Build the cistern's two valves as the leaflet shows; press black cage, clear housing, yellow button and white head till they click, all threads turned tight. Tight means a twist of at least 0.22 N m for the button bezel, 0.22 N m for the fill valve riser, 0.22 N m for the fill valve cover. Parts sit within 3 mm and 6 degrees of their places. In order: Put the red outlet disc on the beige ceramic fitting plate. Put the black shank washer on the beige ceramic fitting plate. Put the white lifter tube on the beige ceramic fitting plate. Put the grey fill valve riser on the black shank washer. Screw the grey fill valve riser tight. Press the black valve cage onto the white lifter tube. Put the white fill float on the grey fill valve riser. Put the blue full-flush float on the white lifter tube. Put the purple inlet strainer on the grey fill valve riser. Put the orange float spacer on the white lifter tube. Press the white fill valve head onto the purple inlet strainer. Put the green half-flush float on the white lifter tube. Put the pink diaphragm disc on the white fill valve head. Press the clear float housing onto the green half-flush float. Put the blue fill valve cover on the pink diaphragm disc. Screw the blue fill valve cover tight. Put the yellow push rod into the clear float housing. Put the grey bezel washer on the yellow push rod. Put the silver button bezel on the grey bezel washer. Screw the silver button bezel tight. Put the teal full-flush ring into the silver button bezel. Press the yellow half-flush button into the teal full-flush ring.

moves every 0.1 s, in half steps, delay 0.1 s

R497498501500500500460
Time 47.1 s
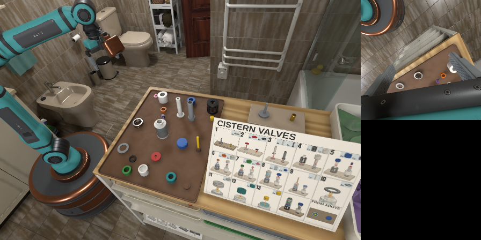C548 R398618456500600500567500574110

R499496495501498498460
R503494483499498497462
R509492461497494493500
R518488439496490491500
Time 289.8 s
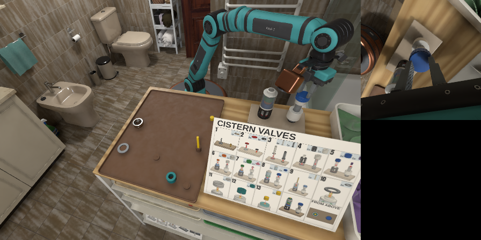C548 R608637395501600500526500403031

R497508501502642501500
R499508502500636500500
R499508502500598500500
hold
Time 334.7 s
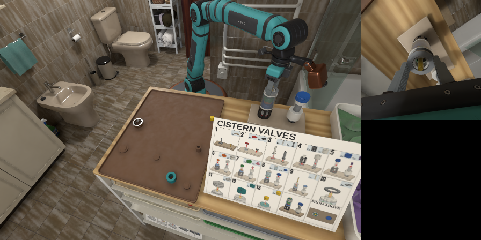C548 R580638406500600500567500574049

R498506503
R498508503
R497506501
R497506501
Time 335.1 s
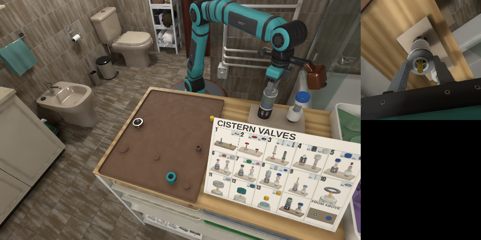C548 R580640406500600500567500574049

R497504501
hold
hold
R498498503500500500515
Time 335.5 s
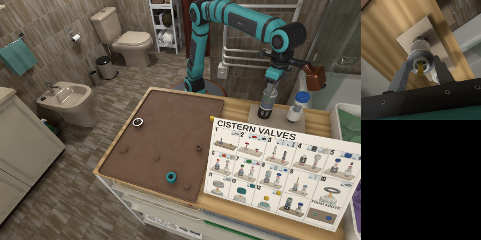C548 R580641406500600500567500574049

hold
hold
R497498501
hold
hold
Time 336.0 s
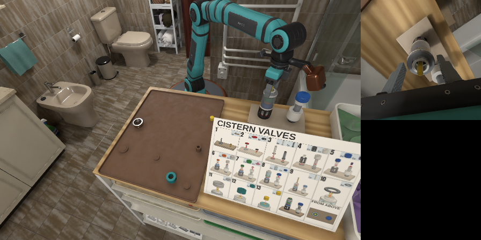C548 R580641406500600500567500574064

hold
R498496503
R496486502
R492474502
R476460502500496500500
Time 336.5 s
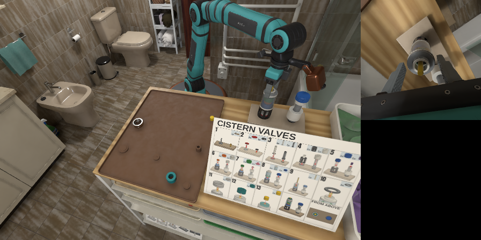C548 R580640406500600500567500574064

R451454503500492500500
R417462506500488500500
R386476507500484500504
R368494507500482500500
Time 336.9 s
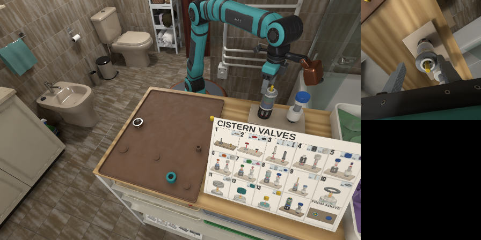C548 R571634406500600500563500578067

R360504507500480500500
R359516506500480500500
R359520506500480500500
R360526505500480500500
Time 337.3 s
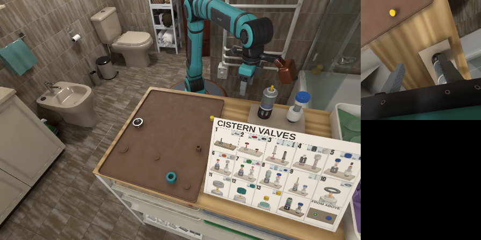C548 R548635407500600500554500584068

R360528507499480502500
R363532507499480502500
R363534507499480502500
R363534507499480502500
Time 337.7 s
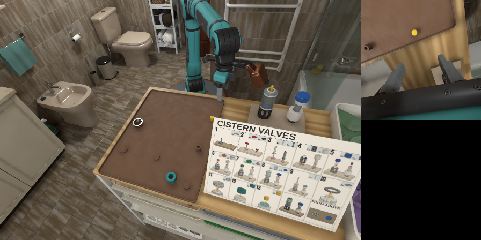C548 R525640407501600500543500590068

R363536507499480502500
R363536507499480502500
R365538508502482501500
R365538508502482501500
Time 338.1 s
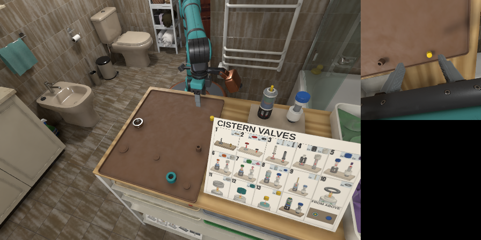C548 R501647408501600500532500595068

R365540508501482503500
R364540505499480502500
R366538506499480502500
R366540506499480502500
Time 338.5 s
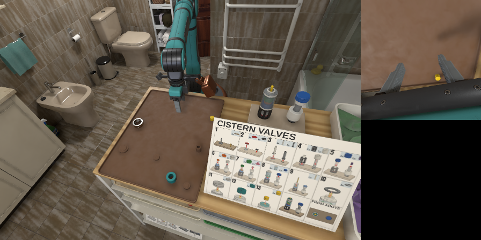C548 R478654408501600500521500598068

R365540508501480503500
R363540507501480503500
R364538505501480503500
R366536506499482502500
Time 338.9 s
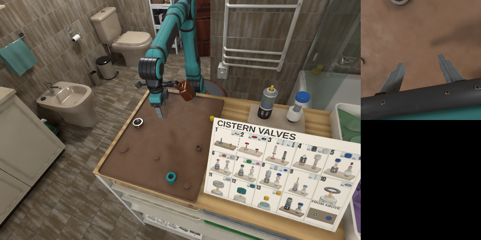C548 R455661409501600500509500600068

R373534506499482502500
R386528507499484502500
R404522505502486501500
R431516503502490501500
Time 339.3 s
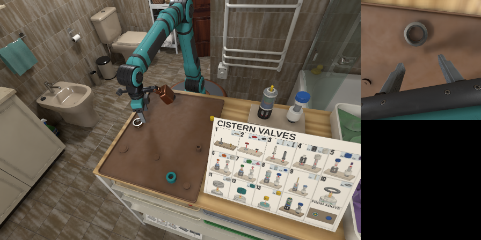C548 R434667409501600500498500600068

R454508503
R477504503499498502500
hold
hold
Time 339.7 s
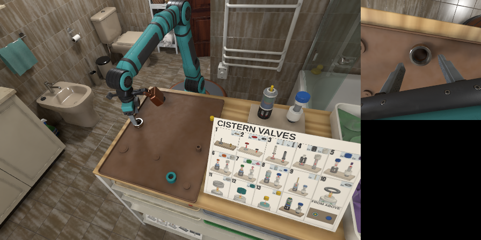C548 R426669410501600500495500600068

hold
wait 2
R503496502
R506496501
hold
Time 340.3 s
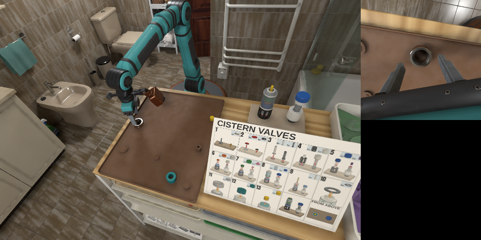C548 R426669410500600500495500600068

hold
hold
R501506503
R501514503
R501530503
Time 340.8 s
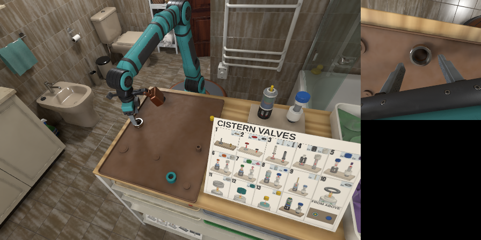C548 R427669409500600500495500600068

R502540501
R502542501
R502536501
R502526504
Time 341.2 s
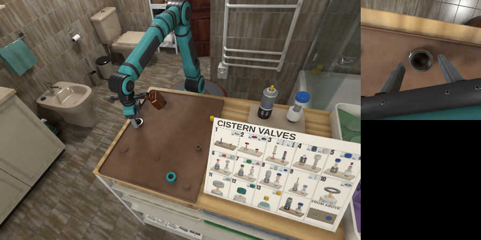C548 R426676409500600500495500600068

R502516504
hold
hold
hold
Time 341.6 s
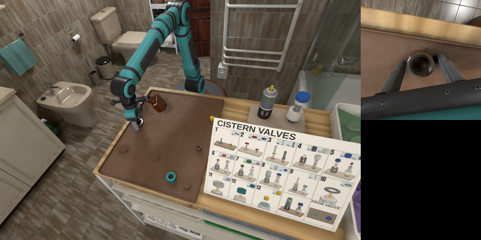C548 R427679410500600500495500600068

R502498501500498500472
hold
hold
hold
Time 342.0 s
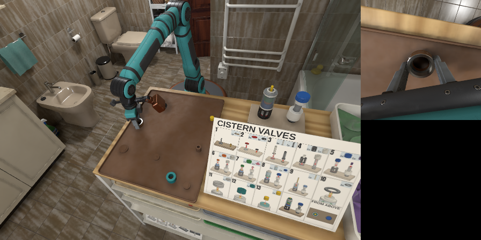C548 R427679409500600500494500600051

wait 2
R501486503
R501474503
R503454502
R511438502500498500500
R532428501500492500500
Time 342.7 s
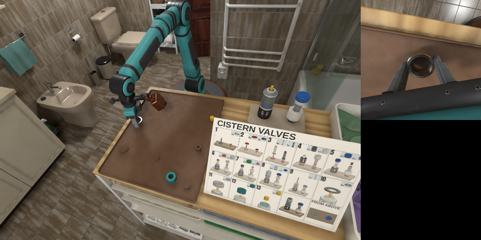C548 R427674409500600500494500600051

R558424500500484500500
R587424499500476500500
R603424499500470500500
R615428499500466500500
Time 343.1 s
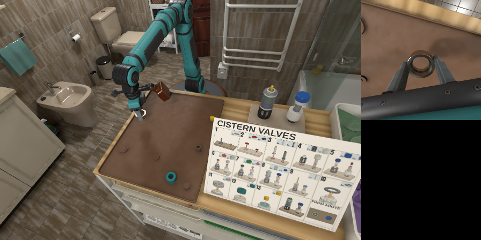C548 R439661409500600500482500598051

R620430497500466500500
R623436497500464500500
R625438498500464500500
R627442499501464498500
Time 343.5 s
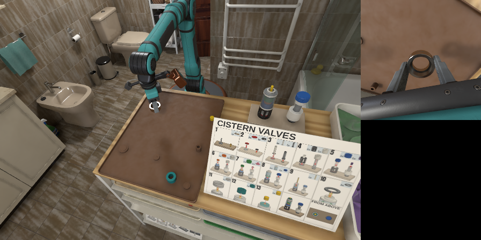C548 R459650409499600500462500592051

R629444498501464498500
R629446498499464497500
R630450496498462499500
R630452496498462499500
